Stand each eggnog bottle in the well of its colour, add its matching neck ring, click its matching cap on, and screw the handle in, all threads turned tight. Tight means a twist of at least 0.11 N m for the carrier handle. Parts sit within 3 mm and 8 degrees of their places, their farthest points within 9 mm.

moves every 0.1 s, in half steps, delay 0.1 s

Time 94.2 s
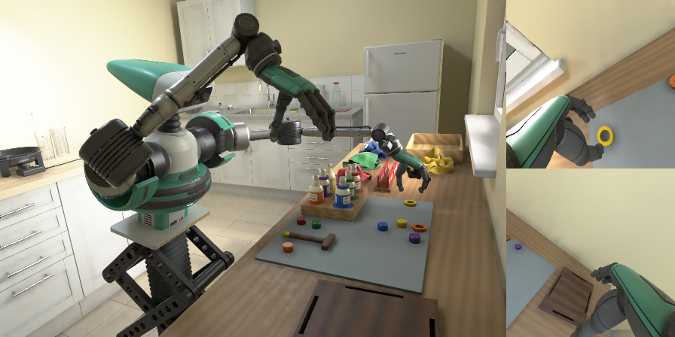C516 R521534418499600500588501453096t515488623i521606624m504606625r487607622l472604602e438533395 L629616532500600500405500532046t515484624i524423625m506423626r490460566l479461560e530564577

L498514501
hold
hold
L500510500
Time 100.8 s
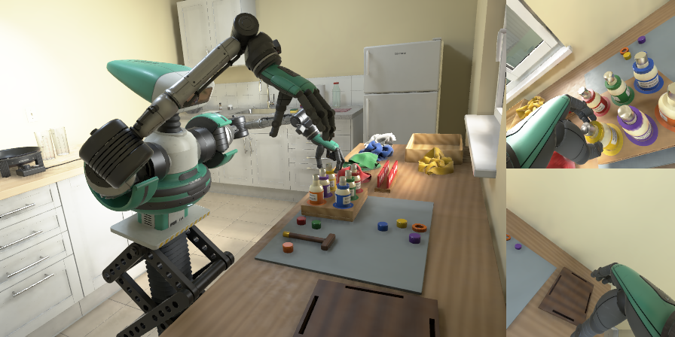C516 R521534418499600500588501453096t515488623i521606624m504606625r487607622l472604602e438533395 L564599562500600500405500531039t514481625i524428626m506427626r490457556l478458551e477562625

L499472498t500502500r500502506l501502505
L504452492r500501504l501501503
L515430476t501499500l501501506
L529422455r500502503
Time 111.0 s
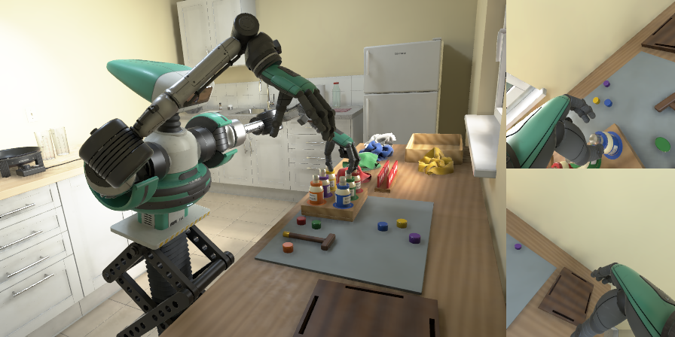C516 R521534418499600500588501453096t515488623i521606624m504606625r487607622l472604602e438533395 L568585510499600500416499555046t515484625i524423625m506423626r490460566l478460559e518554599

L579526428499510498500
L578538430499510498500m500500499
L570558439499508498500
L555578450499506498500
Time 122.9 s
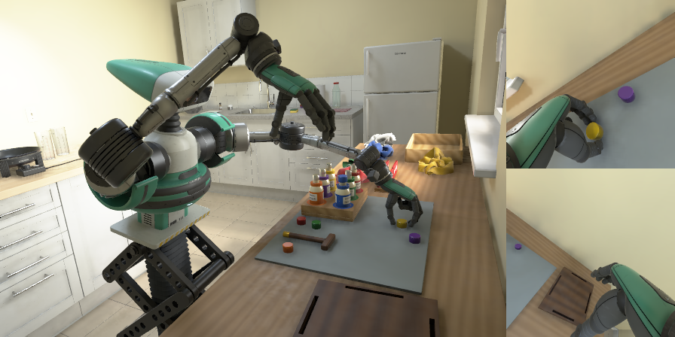C516 R521534417499600500588501453096t515488623i521606624m504606625r487607622l472604602e438533395 L605624492500600499405500532028t516475625i524432626m507432626r490459566l479461560e532565569

Lt499494500i500507500m500506500
Lt499499499i500502499m500506499
Lt500496499i500503499m500502499
Lt501490497i499504498m499502498r500500498l500500499
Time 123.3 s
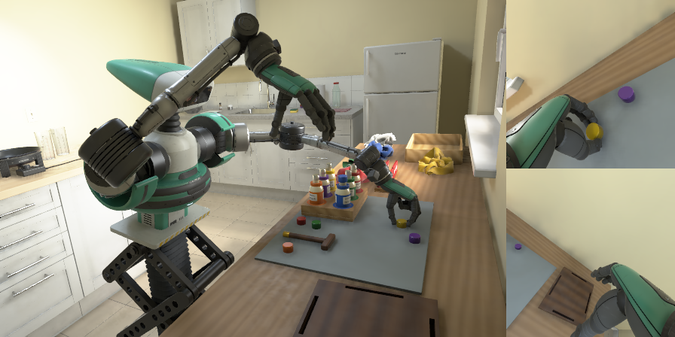C516 R521534417499600500588501453096t515488623i521606624m504606625r487607622l472604602e438533395 L605624492500600499405500532025t515475625i524435625m507435626r490459566l479461560e532565569

Lt502485496i499506498m499503498r500500497l500500497
L500486500t502485496m499505498
L500460500t501487497i499507498r500500497l501500497
L499428503r500500497l501499498
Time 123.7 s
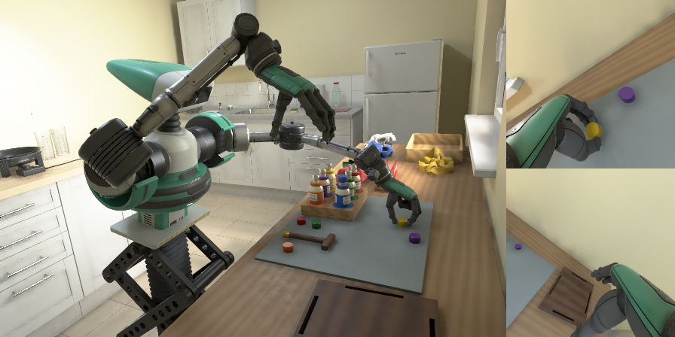C516 R521534417499600500588501453096t515488623i521606624m504606625r487607622l472604602e438533395 L605621492500600499405500532023t515473624i524435625m506435625r490460563l479461557e532564569

L494400506l501499498
L486388521r500500497l500500498e495456525
L474390542
L461412566r500500497l500500498
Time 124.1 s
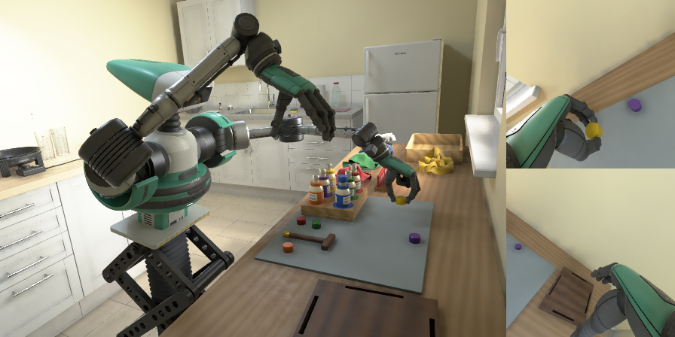C516 R521534417499600500588501453096t515488623i521606624m504606625r487607622l472604602e438533395 L603600496500600499405500532023t515473624i524435625m506435625r490460560l479460554e530557575

L450434584
L441454597
L440464604r500499498l500499498
L440468604
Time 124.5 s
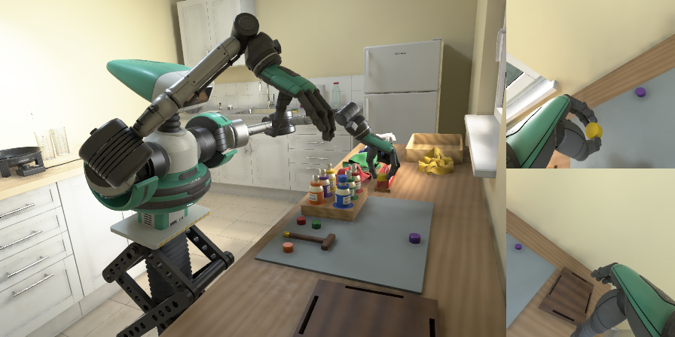C516 R521534418499600500588501453096t515488623i521606624m504606625r487607622l472604602e438533395 L590588517500600499405501531023t515473624i524435625m506435625r490459557l479459552e522555593

L440468604
L438468605r499499499l500499499
L437468603
L438468605
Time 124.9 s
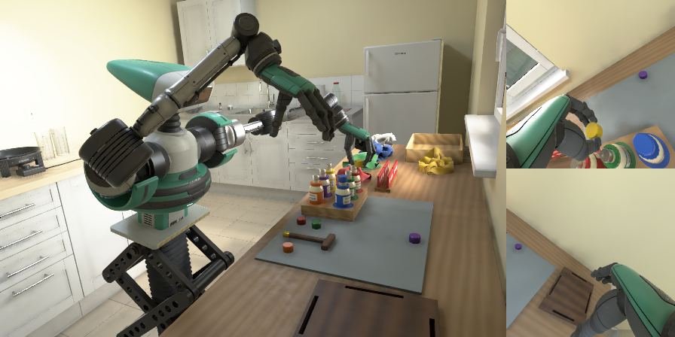C516 R521534417499600500588501453096t515488623i521606624m504606625r487607622l472604602e438533395 L580583535500600499405501532023t515473624i524435625m506435625r490458556l478458551e507556610

L440468604
L440478604
L441492602e407526550
L452514583
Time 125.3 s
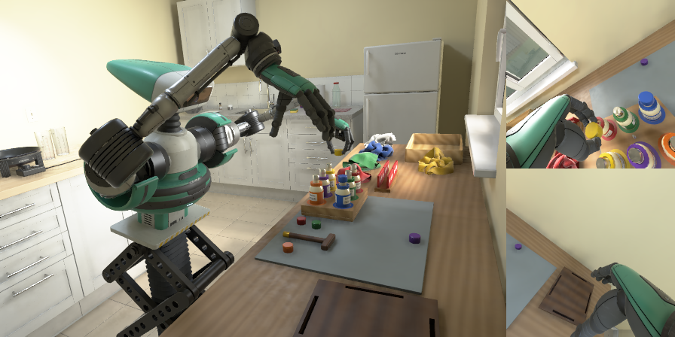C516 R521534417499600500588501453096t515488623i521606624m504606625r487607622l472604602e438533395 L566578558500600499405501531023t515473624i524435625m506435625r490458556l478458551e489559621

L470540550
L488546521
hold
L500506500
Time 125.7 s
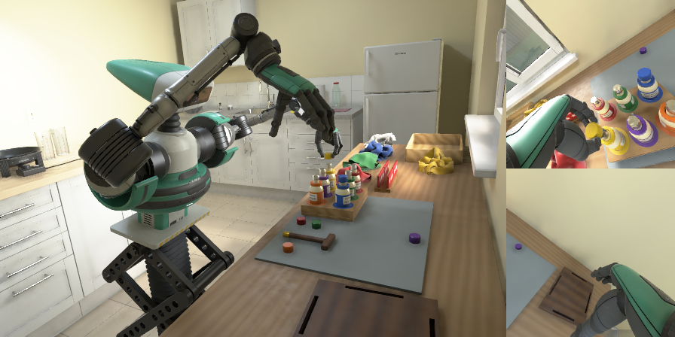C516 R521534418499600500588501453096t515488623i521606624m504606625r487607622l472604602e438533395 L564585562500600500405500532023t515473624i524435625m506435625r490458556l478458551e480562624

hold
hold
L500510500
L502522499
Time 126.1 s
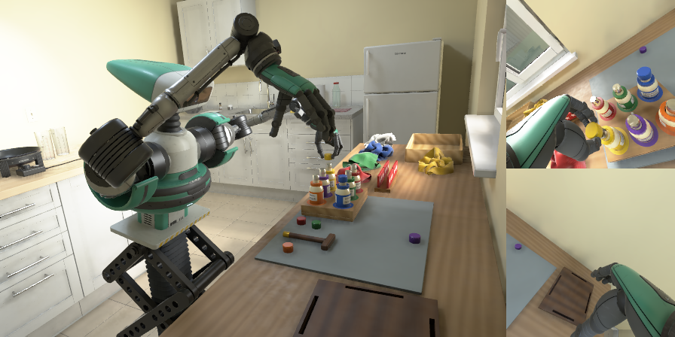C516 R521534418499600500588501453096t515488623i521606624m504606625r487607622l472604602e438533395 L564585562500600500405500532023t515473624i524435625m506435625r490458556l478458551e480562624

L500530500
L500526500
L500522500
L500520500
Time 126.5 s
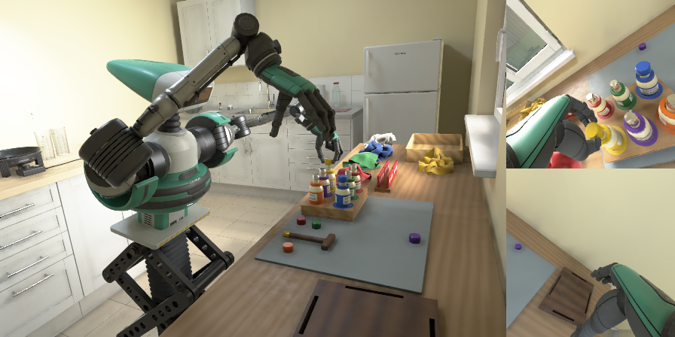C516 R521534417499600500588501453096t515488623i521606624m504606625r487607622l472604602e438533395 L564591562499600500405500532023t515473624i524435625m506435625r490458556l478458551e479562625

hold
hold
hold
Lt501494499i499504499m500503499r500499500
Lt500501500i500501500m500501500r500500499
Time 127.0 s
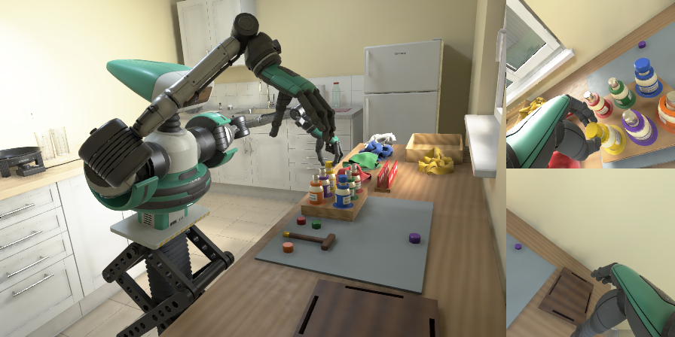C516 R521534417499600500588501453096t515488623i521606624m504606625r487607622l472604602e438533395 L564592562500600500405500532023t515473624i524435625m506435625r490458556l478458551e478562625

Li500499500m500499500r500501500
Lt500501500i500498500m500498500r500501500
Lt500501500i500497500m500497500
Lt500502500i500497500m500497500r500499500
Lt500503500i500497500m500497500
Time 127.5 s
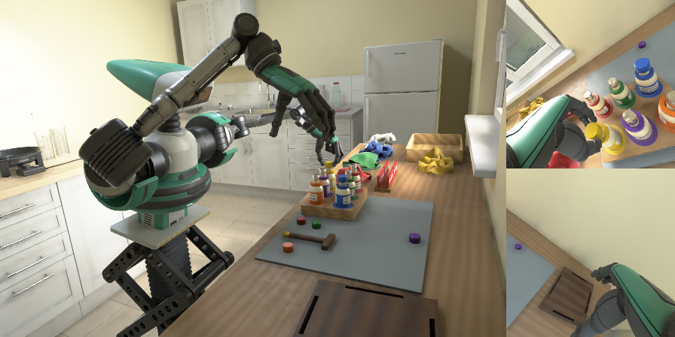C516 R521534418499600500588501453096t515488623i521606624m504606625r487607622l472604602e438533395 L564592562499600500405500532029t515475625i524432626m506432625r490459556l478458550e478562625

Lt500502500r500501502l500500503
Lr500501506l500501503
Lr500501505l501502506
Lr500498505l500501503
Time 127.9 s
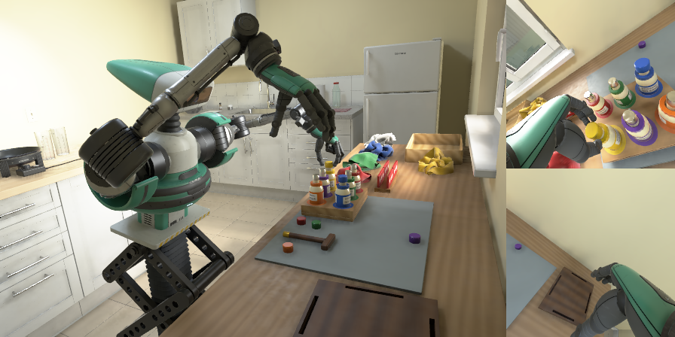C516 R521534417499600500588501453096t515488623i521606624m504606625r487607622l472604602e438533395 L564592562499600500405500532032t515477625i524430625m506430625r490460560l478459554e478562625

Lr500500505l501502504
L500490500l501502503
L498476501r500501503l501501503
L506468498499500496500
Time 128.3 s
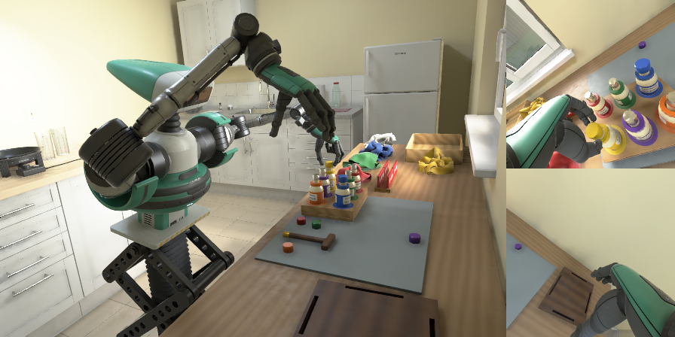C516 R521534418499600500588501453096t515488623i521606624m504606625r487607622l472604602e438533395 L564589562500600500405500532032t515477625i524430625m506430625r490460566l479461559e479562625

L518470496497500491500
L526482496496500487500
L528500497496500487500
L520516498497498491500
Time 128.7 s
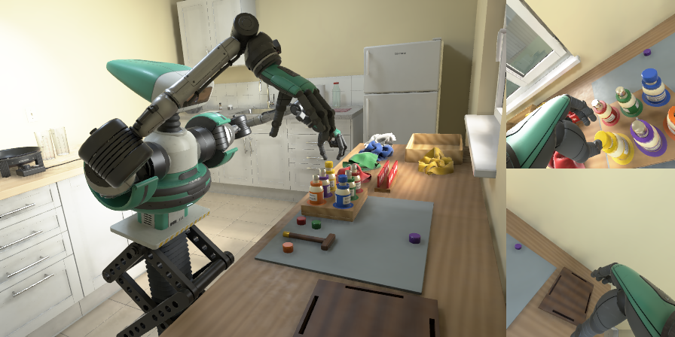C516 R521534417499600500588501453096t515488623i521606624m504606625r487607622l472604602e438533395 L569587561508600497405508532032t515477625i524430625m506430625r490460566l479461559e480561625

L508524499
L498528501
L499536503
L501538504
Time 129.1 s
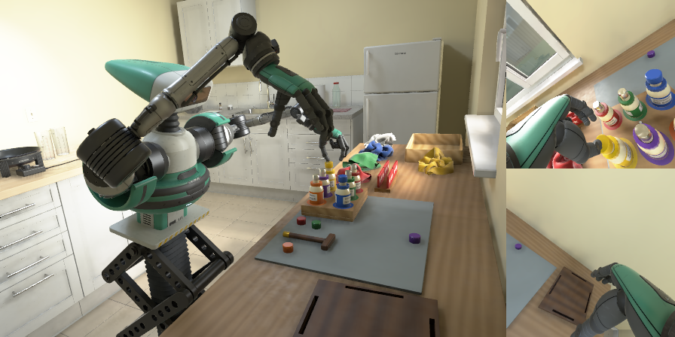C516 R520534417500600500588501453096t515488623i521606624m504606625r487607622l472604602e438533395 L569588561510599496405510531031t514476624i524430625m506430625r490460566l479461559e479561625

hold
L505536503
Lt501504502
Lt501505502
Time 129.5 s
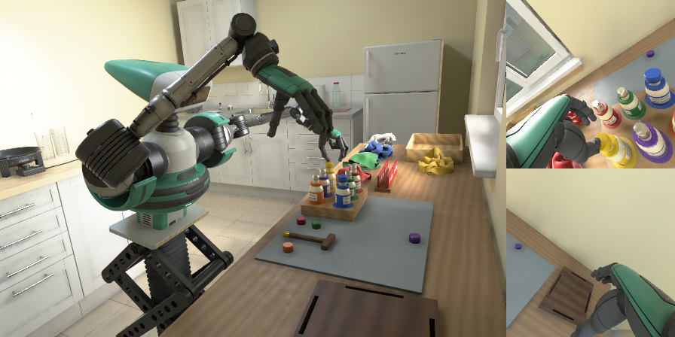C516 R520534417499600500588501453096t515488623i521606624m504606625r487607622l472604602e438533395 L568588561509600496405510531029t514474623i524430625m506430625r490460566l479461559e479561625

L507532502t502507502i500498500m500498500
L507510502t502508502e498508501
L504486501t502509503
L499468490
L487456475t500504501
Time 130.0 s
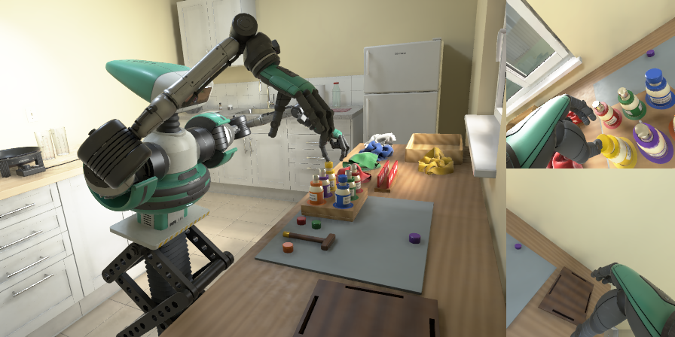C516 R521534417499600500588501453096t515488623i521606624m504606625r487607622l472604602e438533395 L570587561508600497405508531038t516481625i524428626m506428625r490460566l479461559e480562624

L469468443500496500500t499497499
L457490413501492504500
L452506394502492506500t499496499
L454510391502492506500
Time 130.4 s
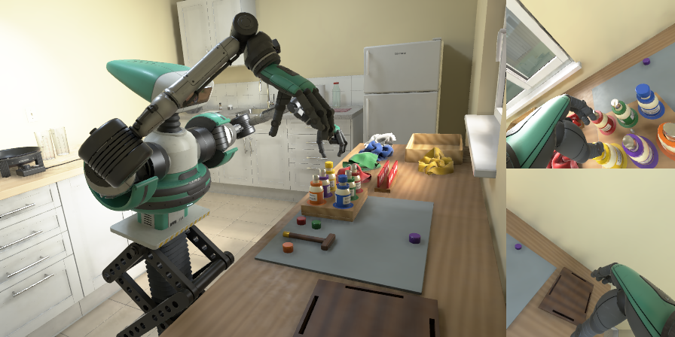C516 R521534418499600500588501453096t515488623i521606624m504606625r487607622l472604602e438533395 L563582549507600497404508527037t515480625i524428626m506428625r490460566l479461559e489559622

L452508394502492506500
L450508394501490504500
L450508394501490504500
L452510394500492506500e591476426
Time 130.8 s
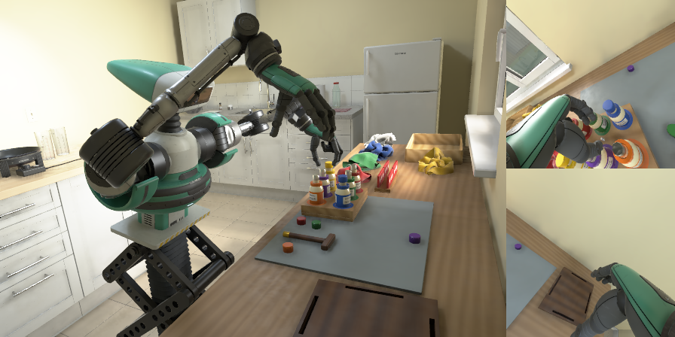C516 R521534418499600500588501453096t515488623i521606624m504606625r487607622l472604602e438533395 L552584525504600499402505521036t515479625i524428626m506428625r490460566l479461559e506556611

L453520395501490508500e587474412
L455534403502490506500
L464564421501492504500
L474588441
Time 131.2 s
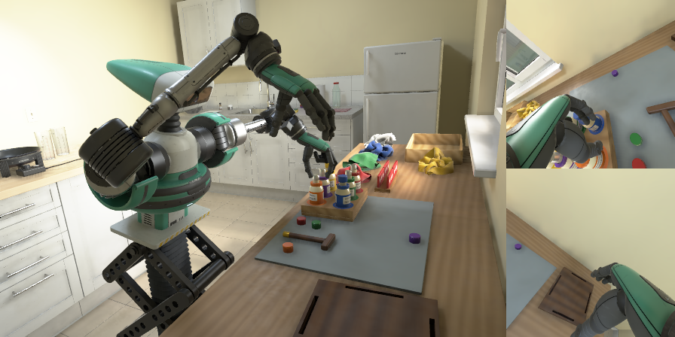C516 R521534417499600500588501453096t515488623i521606624m504606625r487607622l472604602e438533395 L543591505501600500401501515036t515479625i524428626m506428625r490460566l479461559e521553594

L486606469
L494608487e508532491
L497592499e501526502
L500568500e500520500
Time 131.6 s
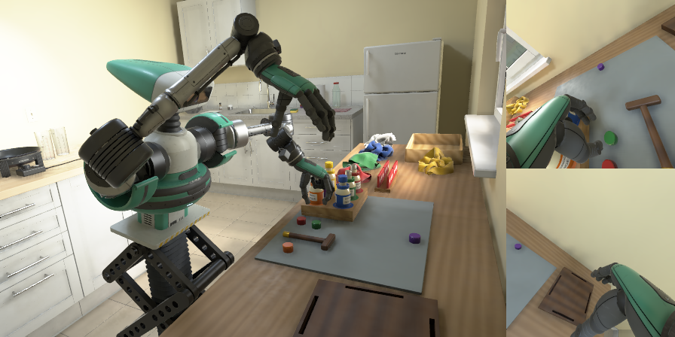C516 R521534418499600500588501453096t515488623i521606624m504606625r487607622l472604602e438533395 L541611501500600500401500514036t515479625i524428626m506428625r490460566l479461559e524559590

L500538500
hold
hold
L499498503
